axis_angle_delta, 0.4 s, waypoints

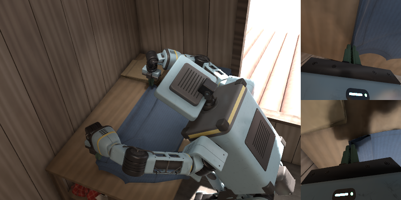R 634 -293 73, 12 -1 -99, -99 -1 -12, 3. L 626 342 74, 11 0 -99, -99 -1 -11, 3. Base. Camera -174 1122 1402, 37 -64 -67, -89 -44 -8

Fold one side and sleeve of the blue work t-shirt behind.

right position: 1.2 0.0 -1.2; rotation: 0.00 1.00 0.00 1.5; gripper: 0.2
left position: 1.2 0.1 -1.2; rotation: 0.00 1.00 0.00 1.5; gripper: 0.1
base: 0.0 0.0 0.0
